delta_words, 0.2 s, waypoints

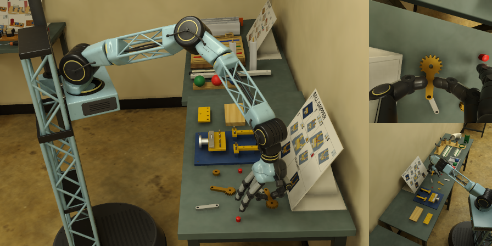R 222 1074 1216, 1 100 0, -99 1 -14, 9, tips 0 -18 157, 30 105 171, 0 14 159, -30 105 171. Camera 1113, -4 52 85, 100 7 0

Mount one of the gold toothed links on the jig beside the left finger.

R left 6 up 10 away 22 ccw 15 close 9t500513493i500492504m500478487r500492504
